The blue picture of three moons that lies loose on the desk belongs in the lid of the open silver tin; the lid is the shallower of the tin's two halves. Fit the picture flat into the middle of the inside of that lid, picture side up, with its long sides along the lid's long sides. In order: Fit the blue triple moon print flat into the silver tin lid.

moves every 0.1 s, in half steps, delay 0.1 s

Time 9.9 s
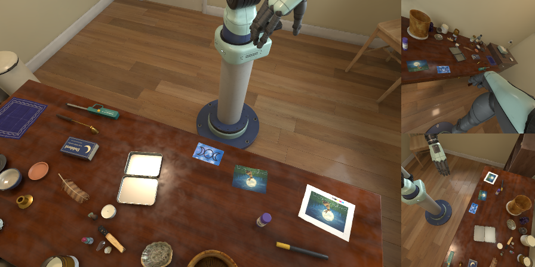C558 R550590383500600500408500460096t515488623i521606624m504606625r487607622l472604602e541514484

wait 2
Ri501500500r500489501l500498501
Ri502500500m501500500r500458494l502476507
Ri502500500m502500500r502437467l506446496
Rm502500500r503451448l507440468
Rl505463455
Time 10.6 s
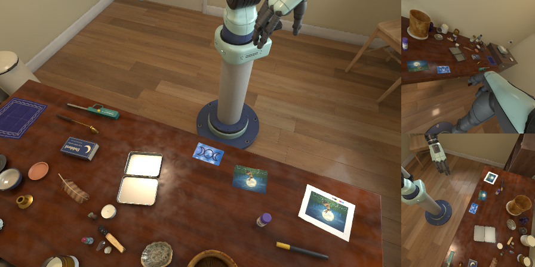C558 R550590383500600500408500460096t515488623i523605624m505606625r488561612l474575609e541514484

Rl501490466
Rl500500486
Rr500500495l500501494
R500510494503496497500
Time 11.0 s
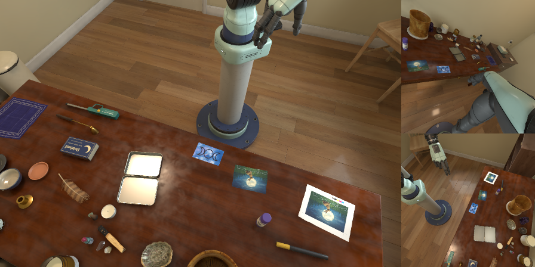C558 R550590383500600500408500460096t515488623i523606624m506606625r490540571l478538564e541514484

R498526484506488494500
R498548469510480486500
R496566459510470481500
R495582449510464475500
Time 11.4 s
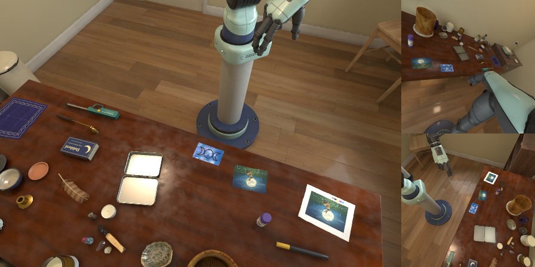C558 R550594381504600504411505454096t515488623i523606624m506606625r490540566l479539560e542515481

R492592441508460474500
R485600433501460474500
R477604430493460475500
R469604428486462479500
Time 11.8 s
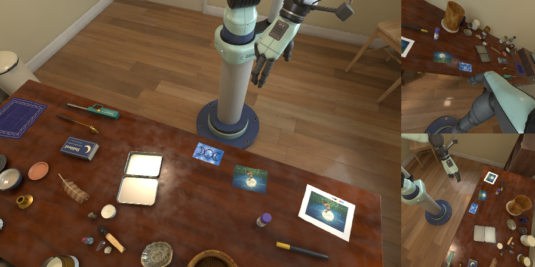C558 R549611370518598512427521435096t515488623i523606624m506606625r490540566l479539560e544516471

R460600427480466486500
R451594428475470494500
R441590429468476500500
R433586435467482509500
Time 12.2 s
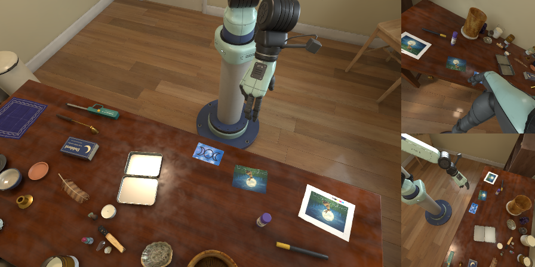C558 R543630357525596508446521418096t515488623i523606624m506606625r490540566l479539560e541519455

R424580440465486516500
R416576447467490526500
R409572453469494532500
R413562463473498537500
